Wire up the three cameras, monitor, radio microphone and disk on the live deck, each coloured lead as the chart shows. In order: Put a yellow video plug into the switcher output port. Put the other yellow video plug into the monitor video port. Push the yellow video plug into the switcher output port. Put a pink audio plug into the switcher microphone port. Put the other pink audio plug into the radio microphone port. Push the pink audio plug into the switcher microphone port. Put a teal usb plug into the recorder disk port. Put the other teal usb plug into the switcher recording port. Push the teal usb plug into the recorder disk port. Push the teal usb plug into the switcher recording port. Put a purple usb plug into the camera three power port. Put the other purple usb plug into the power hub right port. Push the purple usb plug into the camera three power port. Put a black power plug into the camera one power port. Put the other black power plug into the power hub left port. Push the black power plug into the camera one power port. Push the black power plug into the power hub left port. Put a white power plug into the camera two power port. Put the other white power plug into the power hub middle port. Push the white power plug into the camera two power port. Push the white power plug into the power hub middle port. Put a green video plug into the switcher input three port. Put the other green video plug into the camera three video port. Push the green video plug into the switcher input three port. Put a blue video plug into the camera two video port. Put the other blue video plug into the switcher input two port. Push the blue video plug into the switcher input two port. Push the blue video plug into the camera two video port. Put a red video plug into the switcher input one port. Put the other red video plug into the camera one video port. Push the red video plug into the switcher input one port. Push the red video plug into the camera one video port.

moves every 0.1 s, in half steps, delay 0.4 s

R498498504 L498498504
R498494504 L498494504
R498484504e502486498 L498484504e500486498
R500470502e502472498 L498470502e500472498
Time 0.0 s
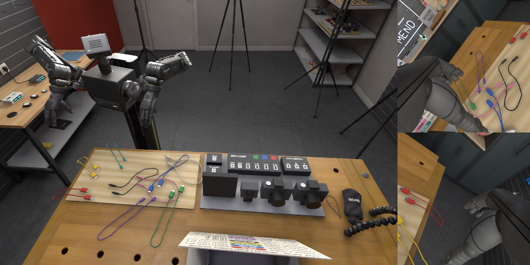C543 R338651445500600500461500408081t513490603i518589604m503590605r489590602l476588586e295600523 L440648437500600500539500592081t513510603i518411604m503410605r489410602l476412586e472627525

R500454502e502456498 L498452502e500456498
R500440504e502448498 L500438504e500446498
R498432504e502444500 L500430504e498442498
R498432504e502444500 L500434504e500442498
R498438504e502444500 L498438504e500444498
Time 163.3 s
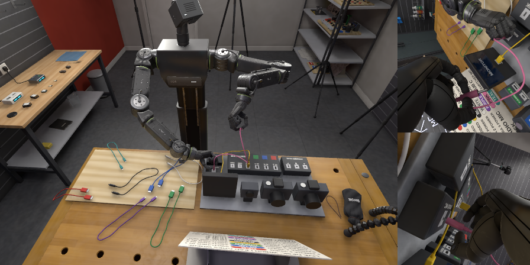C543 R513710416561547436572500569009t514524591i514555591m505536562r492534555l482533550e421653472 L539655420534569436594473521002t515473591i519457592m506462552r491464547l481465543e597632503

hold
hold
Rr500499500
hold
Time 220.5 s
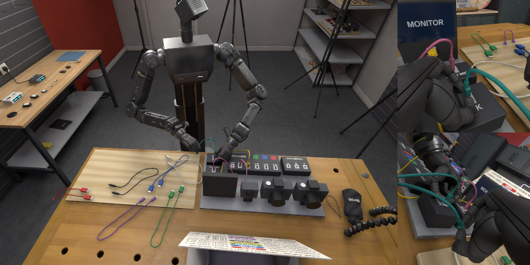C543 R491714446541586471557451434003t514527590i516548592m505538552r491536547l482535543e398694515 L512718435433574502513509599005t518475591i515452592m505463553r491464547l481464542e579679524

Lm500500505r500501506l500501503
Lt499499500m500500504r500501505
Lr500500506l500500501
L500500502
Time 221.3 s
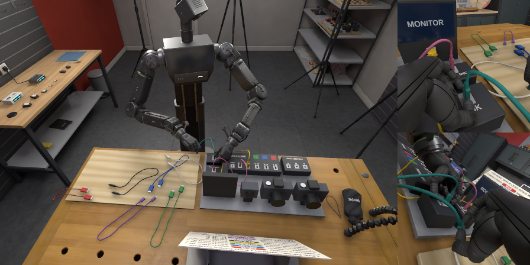C543 R491714446541586471557451434003t514527590i516548592m505538552r491536547l482535543e398694515 L512718436433574502513509599011t515477591i514444592m505464562r491466557l481466548e579679524

L500460506514494498500r500500496l501501501
L500470504
L500484502506498500500r500500498
hold
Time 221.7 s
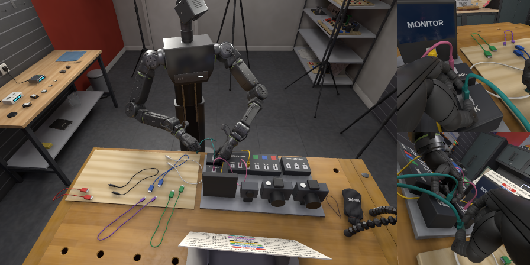C543 R491714446541586471557451434003t515527590i516548592m505538552r491536547l482535543e398694515 L512717436433574503512507599011t515477591i514444592m505464562r492466560l481466549e580678524

hold
L498498502
Lt500498500i500502500
Lt500495500i501505500
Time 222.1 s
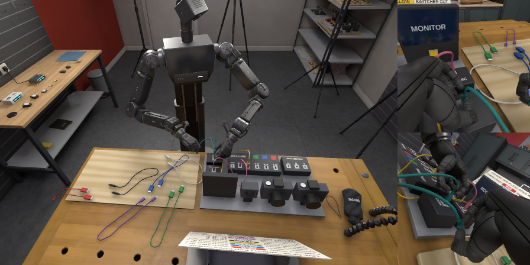C543 R491714446541586471557451434003t515527590i516548592m505538552r491536547l482535543e398694515 L512712437433574506509501600011t515477591i514444592m505464562r492466556l482467550e581676523

hold
Li501505500
Li501505500
Lt500499500i500505500
Lt500498500i500505500
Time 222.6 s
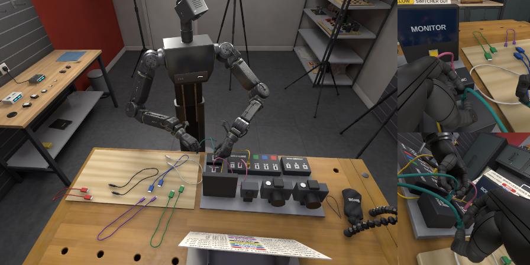C543 R491714446541586471557451434003t515527590i516548592m505538552r491536547l482535543e398694515 L512711437433574506509500600008t515475591i515446592m505464562r492466555l482467550e581676522

Lt500497500i500505500
Lt500496500
Lt500496500i500501500
Lt500497498i501504498
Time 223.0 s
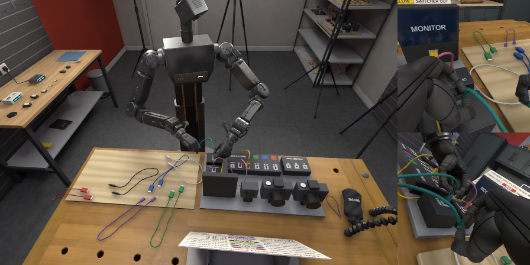C543 R491714446541586471557451434003t515527590i516548592m505538552r491536547l482535543e398694515 L512711437433574506509500600001t515472591i516453592m505464562r492466555l482467550e581676522

Lt501493496i502508495m500500498r500500498l500500498
Lt501490494i502511493m500500497
Rt500505498 Li501511493r500500497
Lt499493497i499507496m500500497l501500498
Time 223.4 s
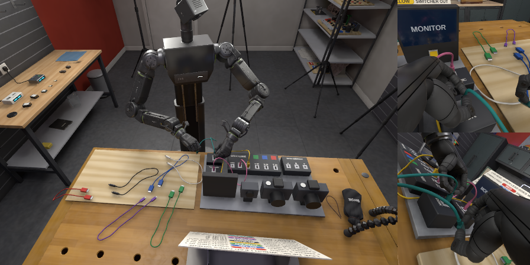C543 R491714446541586471557451434003t515527590i516548592m505538552r491536547l482535543e398694515 L512711437433574506509500600000t515470591i516455593m506464562r492466555l482467550e581676522

Lt500495498i500506497m500500497r500500498
Lr500500498l501500498
Lm500500497r500500498l500500498
Lr500500498
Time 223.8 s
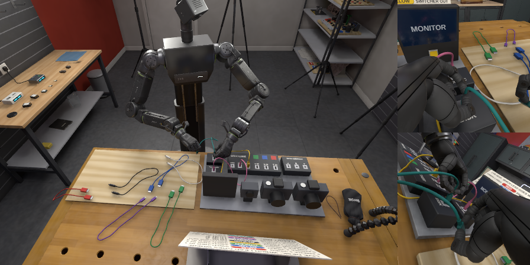C543 R491714446541586471557451434003t515527590i516548592m505538552r491536547l482535543e398694515 L512711437433574506509500600000t515469590i517456592m506464559r492466553l482467548e581676522

Lm500500498r500500498l500500498
Lm500499498r500499498l500499499
Ll500499499
hold
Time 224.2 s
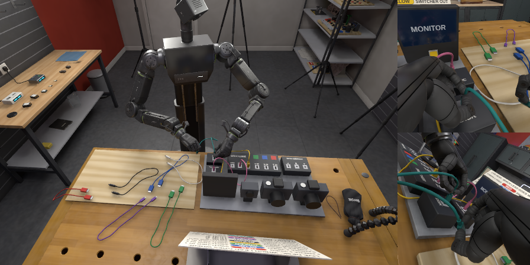C543 R491714446541586471557451434003t515527590i516548592m505538552r491536547l482535543e398694515 L512711437433574506509500600000t515470591i516456592m506464555r492466550l482467545e581676522

Lt500494497i501507496m500499499r499499499l500499499
Li501506496
hold
Lr500499499
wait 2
L498500502
L498502502
L498504500
L498508500
L498510500t500493497i501507496
L498514500t500492496i501508495
